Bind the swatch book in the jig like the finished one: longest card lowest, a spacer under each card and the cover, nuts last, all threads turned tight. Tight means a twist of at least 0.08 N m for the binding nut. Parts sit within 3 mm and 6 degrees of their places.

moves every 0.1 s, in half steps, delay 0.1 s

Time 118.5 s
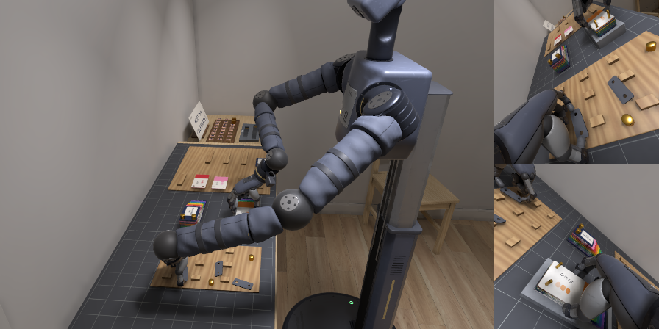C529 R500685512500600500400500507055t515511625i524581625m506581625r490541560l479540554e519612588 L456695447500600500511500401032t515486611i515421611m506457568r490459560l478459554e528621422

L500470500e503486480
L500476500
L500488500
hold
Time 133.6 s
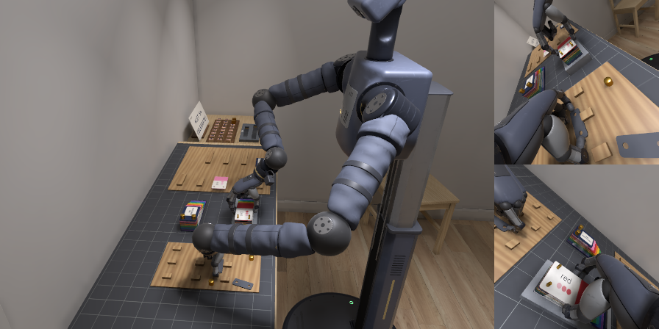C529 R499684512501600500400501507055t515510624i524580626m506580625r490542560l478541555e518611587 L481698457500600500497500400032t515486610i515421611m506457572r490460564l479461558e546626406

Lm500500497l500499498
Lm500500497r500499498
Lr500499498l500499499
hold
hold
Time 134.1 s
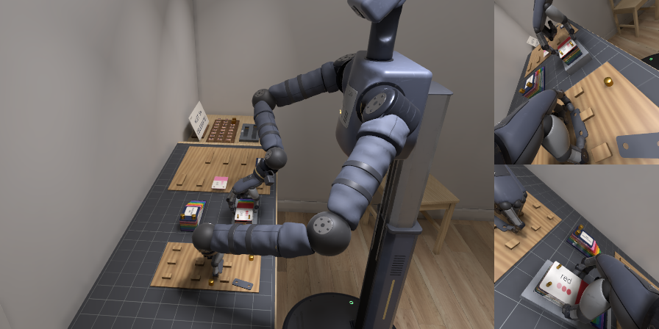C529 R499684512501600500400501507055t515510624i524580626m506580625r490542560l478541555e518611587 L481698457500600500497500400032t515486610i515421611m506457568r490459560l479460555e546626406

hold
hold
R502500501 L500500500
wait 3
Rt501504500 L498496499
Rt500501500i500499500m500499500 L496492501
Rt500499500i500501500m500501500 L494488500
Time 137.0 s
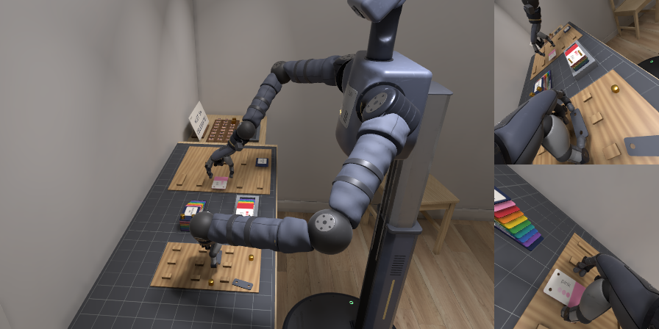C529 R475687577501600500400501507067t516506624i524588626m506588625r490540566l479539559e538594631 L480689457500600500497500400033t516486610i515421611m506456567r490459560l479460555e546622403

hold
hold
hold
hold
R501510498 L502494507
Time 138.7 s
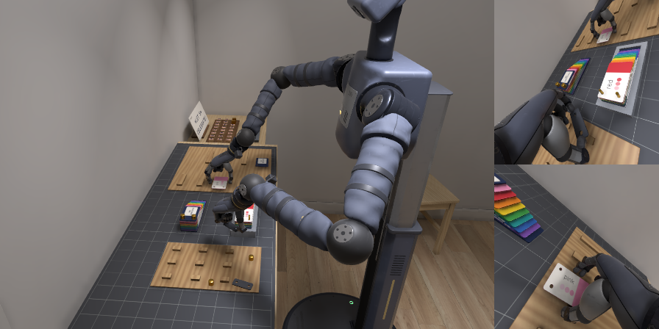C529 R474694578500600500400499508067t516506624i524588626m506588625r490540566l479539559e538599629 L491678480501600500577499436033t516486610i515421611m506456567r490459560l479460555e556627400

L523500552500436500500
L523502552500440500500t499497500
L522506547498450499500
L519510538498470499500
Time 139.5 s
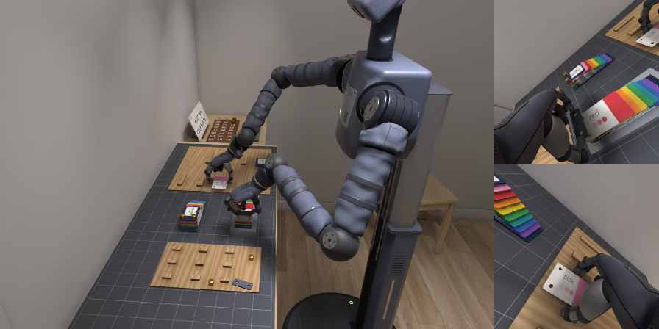C529 R474694578499600500400499508067t516506624i524588626m506588625r490540566l479539559e538599629 L499679499500600500600500491033t515486610i515421611m506456567r490459560l479460555e559648425

hold
hold
hold
Rt499504500i500497500m500496500 L501502498499496502500
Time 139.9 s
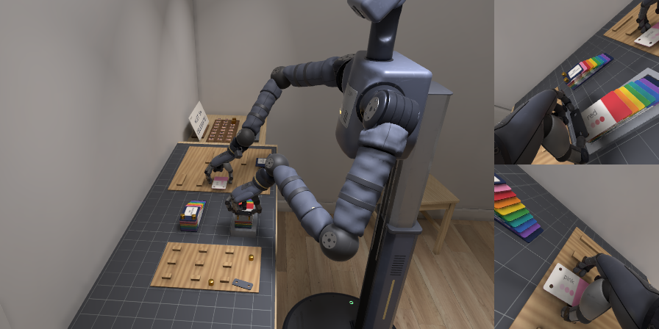C529 R474694578499600500400499508067t516506624i524588626m506588625r490540566l479539559e538599629 L499679500501600500600499491033t515486610i515421611m506456567r490459560l479460555e559648426

Rt499505500m500495500 L499504497499494502500
Rt500505500i500497500m500495500 L501506498e499498497
Rt500505500i500496500m500495500 L500506500
Ri500496500 L500506500
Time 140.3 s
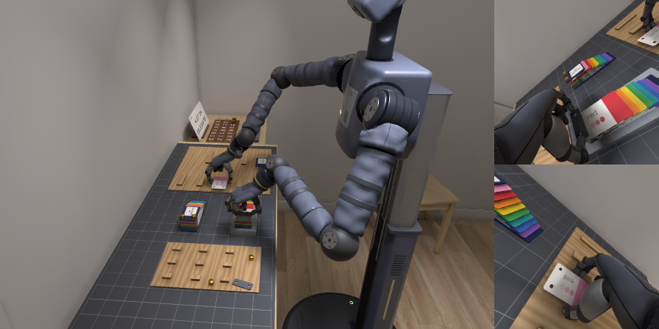C529 R474694578499600500400499508059t515510624i524585626m506584625r490540566l479539559e538599629 L499680499500600500600500493033t515486610i515421611m506456567r490459560l479460555e559648426

Rt500499500i500501500m500499500 L500506500
Rt500504500i499500500m500498500r500500499l500500499
Rt500505500r500500497l500500498
Rt500506500i500498500l500500497
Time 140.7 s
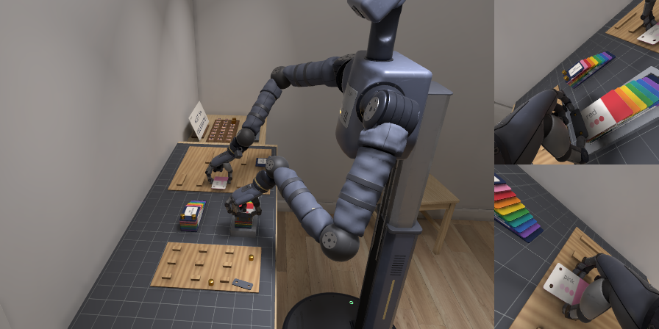C529 R474694578499600500400499508057t515511624i524584626m506582625r490540566l479539559e538599629 L499681499500600500600500493033t515486610i515421611m506456567r490459560l479460555e559648426

Rm500496499r500500497
Ri500498500r500500497l501501498
R500496500r500501498 L500502500
R500490500l500501498 L500506500
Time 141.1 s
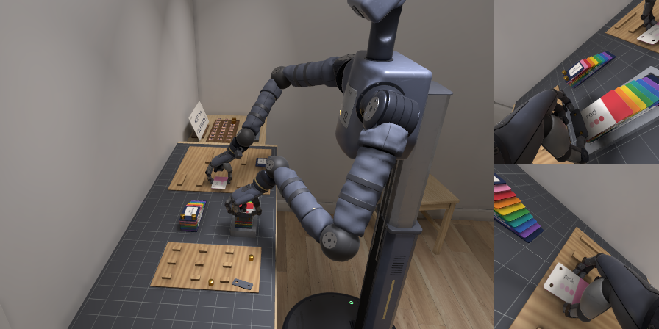C529 R474694578499600500400499508055t515512625i524583626m506582625r490540562l479539556e538599629 L499681499500600500600500493033t515486610i515421611m506456567r490459560l479460555e559648426

R500482500 L500508500
R502476501 L500508500
R502472501
R500472500e500478506
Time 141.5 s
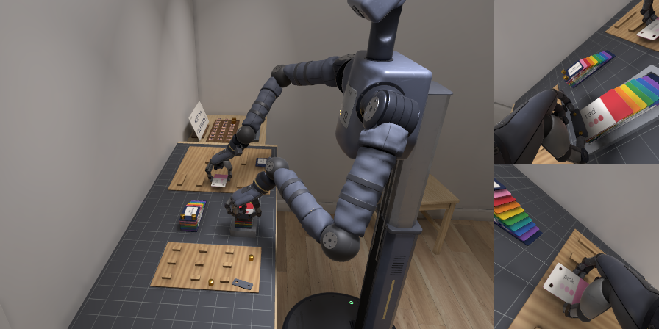C529 R474691578499600500400499508055t515512625i523583626m506582625r490541561l479540554e538597630 L499683499500600500600500493033t515486610i515421611m506456567r490459560l479460555e560648426

R498482499
hold
hold
L502502501501502498500
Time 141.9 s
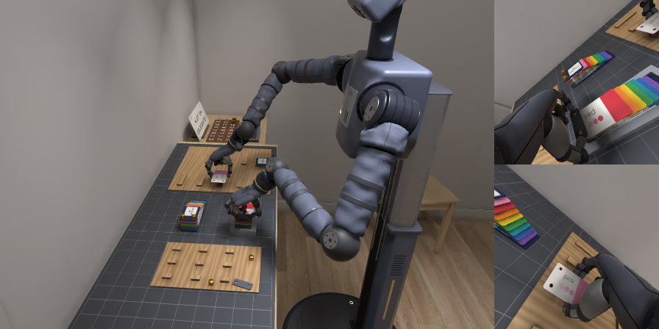C529 R474687578499600500400499508055t515512625i523583626m506582625r490541561l479540554e539594631 L499683499500600500600500493033t515486610i515421610m506456567r490459560l479460555e560648426

L502500501
L500498500
hold
L500502500
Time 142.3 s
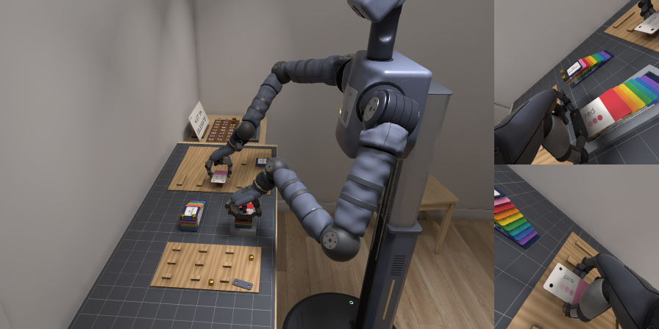C529 R474687578500600500400499508055t515512625i523583626m506582625r490541561l479540554e539594631 L499683499501600500600499492033t515486610i515421611m506456567r490459560l479460555e560648425

L500504500
hold
L501502498
hold
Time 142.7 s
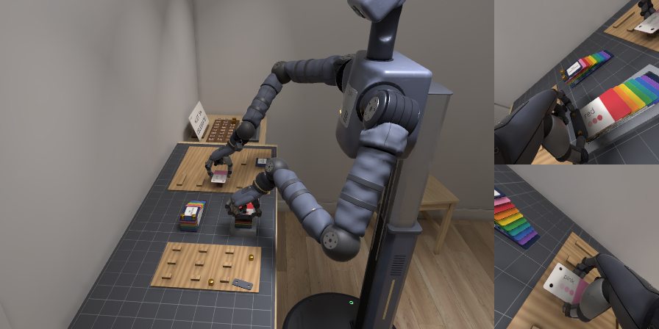C529 R474687578499600500400499508055t515512625i523583626m506582625r490541561l479540554e539594631 L499683499500600500600500492033t515486610i515421611m506456567r490459560l479460555e560648425

hold
L500504500
L500508500
L502510501
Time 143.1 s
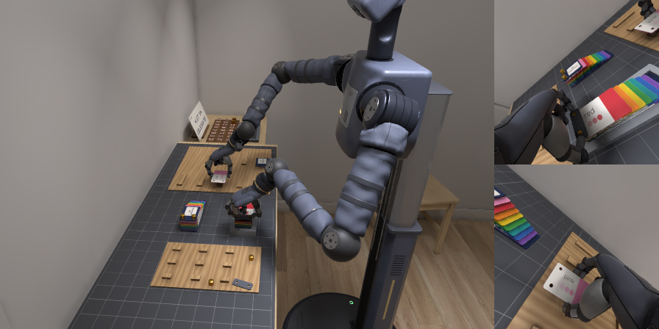C529 R474687578499600500400499508055t515512625i523583626m506582625r490541561l479540554e539594631 L499684499500600500600500492033t515486610i515421611m506456567r490459560l479460555e560648425

L502508501
L500504500
hold
L500500500
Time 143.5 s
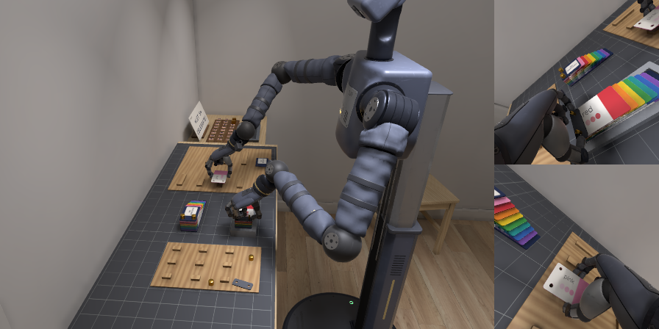C529 R474687578499600500400499508055t515512625i523583626m506582625r490541561l479540554e538594631 L499685499501600500600499492033t515486610i515421611m506456567r490459560l479460555e561648425

hold
R501498498 Lt501498500i500502500
R504490487 Lt500499500i500501500
R509478473 Lt500501501i500499501
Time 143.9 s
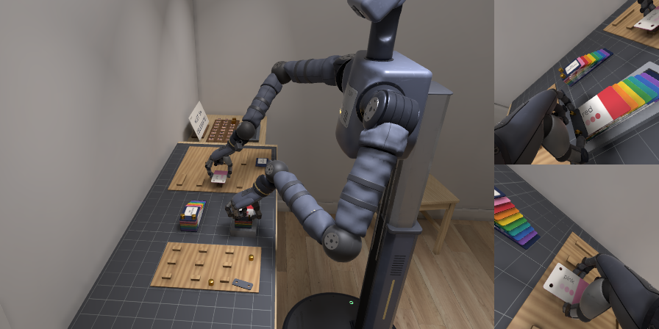C529 R474687578500600500400499508055t515512625i523583626m506582625r490541561l479540554e538594631 L499685499500600500600500492033t515486610i515421611m506456567r490459560l479460555e561648425

R516468459 Lt499501503i500498504
R520460446 L501498498t500503505i500496506
R527460427500498500500e475492479 L500486494t500503505i500497505
R531468413e465500465 L501472485499502502500i500498503
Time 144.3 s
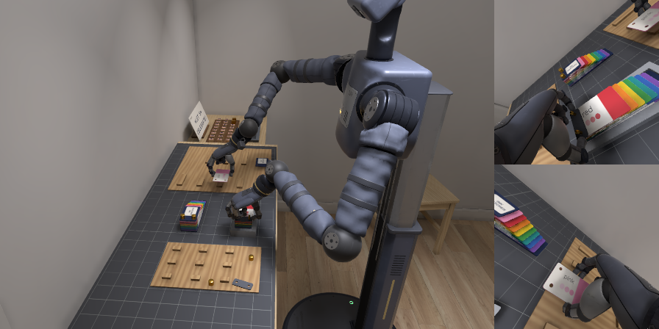C529 R477680570499600500400499507055t515512625i523583626m506582625r490541561l479540554e537593630 L499685499500600500600500492036t514487613i515418615m506456567r490459560l479460555e561648425

R536482406e459512453 L500474462500508500500i500499502m500500503r500500502l500500502
R537494403e457520446 L499482432500514500500t500502501i500499501m500501505r500501503l500501503
R537498401499498497500e458524437 L501492410500520500500t500502501m500501505
R537498403e460524432 L503498398500526500500i500499500m500500504r500500502l501501503
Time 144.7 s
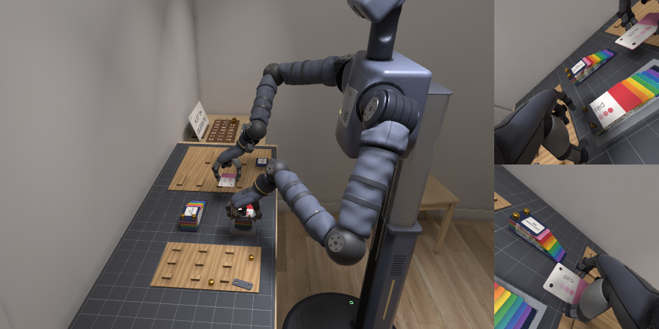C529 R485676550499600500400499507055t515512625i523583626m506582625r490541561l479540554e528595620 L499680491500600500599500487039t515490616i515415618m506456570r490459562l478460556e561644416

R537498403e462524426 L502502393502528501500r500500502
R536500405e465526421 L502502393501526498500r500500502
R535500408e470526418 L501504395501526498500r500500502
R532504416500498500500e478526421 L501504395500528500500
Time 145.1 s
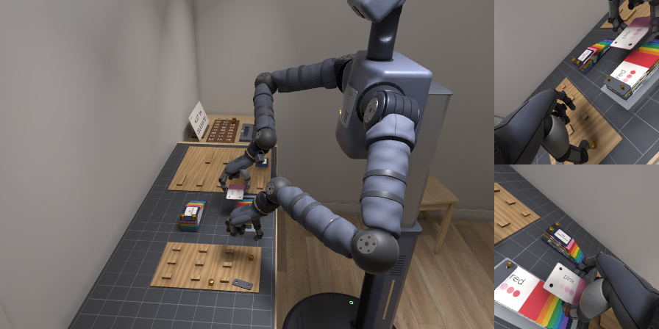C529 R493675528500600500400500506055t515512625i523583626m506582625r490541561l479540554e520600604 L500680468500600500594500467041t515491617i515415618m506456574r490460565l479461559e569625393

R525508430e487524432 L501506395500528500500
R520510446e492520447 L501510397501526498500
R513510467 L501514410502520501500
R508506482 L499516426502512501500
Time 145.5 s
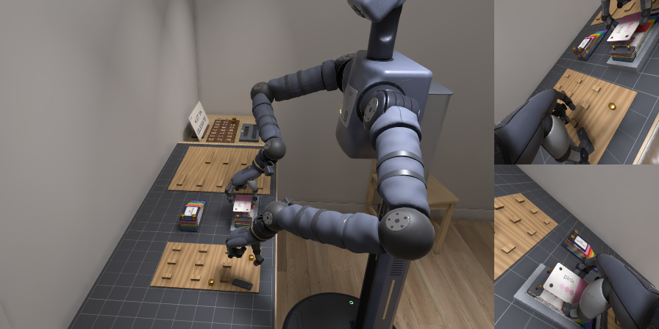C529 R499677512500600500400500505055t515512625i523583626m506582625r490541561l479540554e516606589 L500682445501600500585499448041t515491617i515415618m506456574r490460566l479461559e575604381

L499516447500506500500
L501514466
L501508484
R500500500
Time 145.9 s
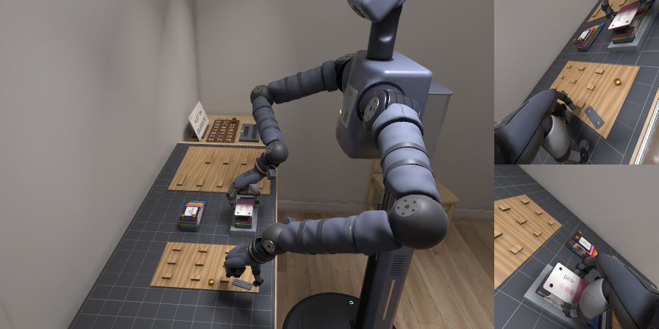C529 R500678510500600500400500505055t515512625i523583626m506582625r490541561l479540554e516607586 L500685432500600500582500443041t515491617i515415618m506456574r490460566l479461559e576597379

hold
hold
hold
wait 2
L501500503
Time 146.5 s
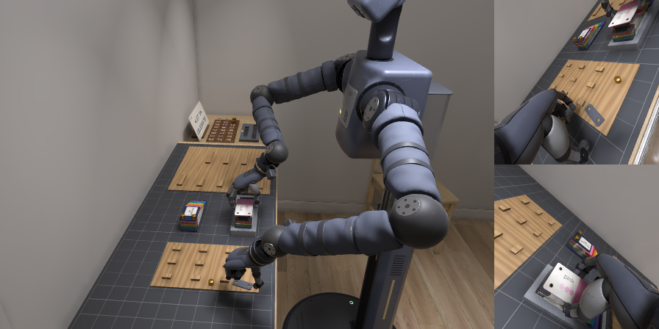C529 R500678510500600500400500505055t515512625i523583626m506582625r490541561l479540554e516607586 L500686431500600500582500443041t515491617i515415618m506456574r490460566l479461559e576597379

hold
hold
hold
R500502500500502500500 L500510500
R500506500 L500522500
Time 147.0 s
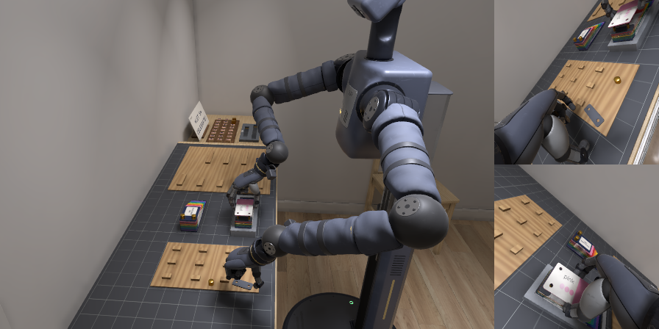C529 R500678510500600500400500505055t515512625i523583626m506582625r490541561l479540554e516607586 L500686431500600500582500443041t515491617i515415618m506456574r490460566l479461559e576597379

R500506500 L500530500
R500504500 L501532498
R500506500 L501530498
R500508500 L501524498
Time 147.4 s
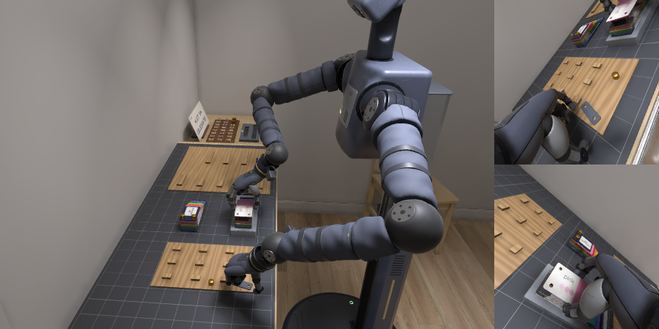C529 R500679510500600500400500506055t515512625i523583626m506582625r490541561l479540554e517608586 L500692431500600500582500443041t515491617i515415618m506456574r490460566l479461559e576601380

L500518500
L500512500
L501506504
L504502508
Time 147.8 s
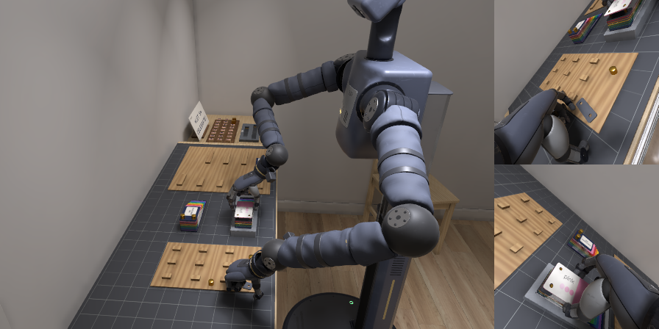C529 R500680510500600500400500506055t515512625i523583626m506582625r490541561l479540554e517608586 L500696431500600500582500443041t515491617i515415618m506456574r490460566l479461559e575603381

L506500513
R501500503 L506500515
L504500512
L503498509
